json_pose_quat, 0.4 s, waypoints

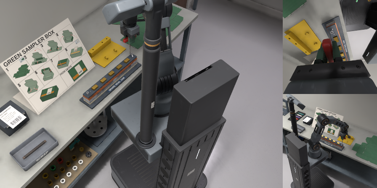R 431 -89 177, -1 0 -100, -100 -6 1, 17. Base. Camera -544 569 1168, 50 -38 -77, -59 -81 2
{"arm": {"position": [0.431, -0.089, 0.177], "rotation": [0.003, 0.727, -0.687, -0.004], "gripper": 0.017}, "base": [0.000, 0.000, 0.000]}

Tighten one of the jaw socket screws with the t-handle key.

{"arm": {"position": [0.427, -0.091, 0.178], "gripper": 0.000}}
